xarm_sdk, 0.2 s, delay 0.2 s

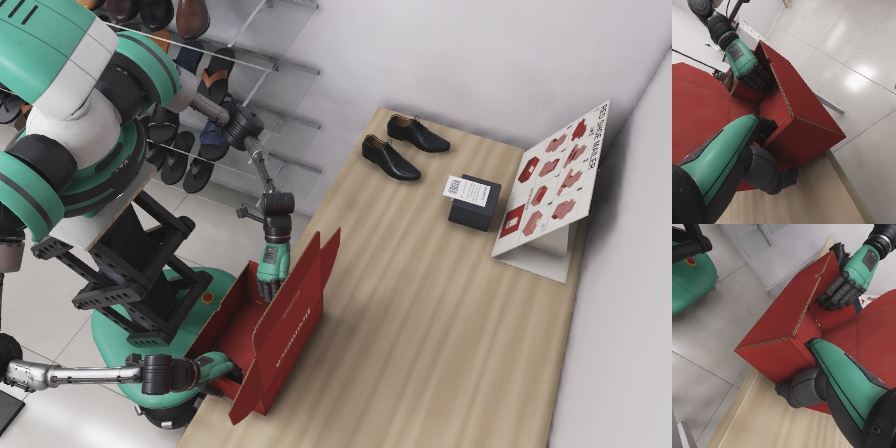R 478 -267 806, 30 -15 -94, 8 99 -14, 4, tips 14 39 123, 20 58 123, 4 58 124, -12 59 121, -27 59 109. L 489 -3 825, 29 0 -96, -2 100 -1, 41, tips 16 -23 123, 21 -79 125, 4 -78 125, -13 -79 122, -27 -76 110. Base. Camera 864 -555 1952, -23 56 -80, 92 40 1
right.set_servo_cartesian([478.4, -267.2, 805.9, -171.8, 18.1, 178.1])
right.set_gripper_position(35)
right.move_thumb(13.5, 39.4, 123.3)
right.move_index(20.5, 58.3, 123.1)
right.move_middle(3.8, 58.5, 124.5)
right.move_ring(-12.4, 58.9, 120.6)
right.move_little(-27.2, 59.2, 109.4)
left.set_servo_cartesian([489.1, -3.4, 825.2, -179.6, 17.1, -179.0])
left.set_gripper_position(361)
left.move_thumb(15.6, -22.7, 123.5)
left.move_index(21.3, -79.3, 125.3)
left.move_middle(4.0, -77.7, 125.3)
left.move_ring(-12.6, -78.7, 121.6)
left.move_little(-27.2, -75.9, 109.5)
base.move(0.0, 0.0, 0.0)

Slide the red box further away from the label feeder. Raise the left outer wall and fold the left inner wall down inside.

right.set_servo_cartesian([480.4, -267.1, 804.6, -171.8, 18.1, 178.1])
right.set_gripper_position(0)
right.move_thumb(17.3, 63.8, 112.4)
right.move_index(20.5, 51.5, 121.3)
right.move_middle(4.3, 51.8, 122.4)
right.move_ring(-12.3, 57.3, 120.0)
right.move_little(-26.8, 58.8, 109.1)
left.set_servo_cartesian([491.2, -3.3, 823.9, -179.6, 17.0, -179.0])
left.set_gripper_position(258)
left.move_thumb(15.7, -28.8, 122.5)
left.move_index(21.3, -73.2, 124.2)
left.move_middle(4.0, -70.6, 124.5)
left.move_ring(-12.6, -77.5, 121.6)
left.move_little(-27.7, -71.5, 109.5)
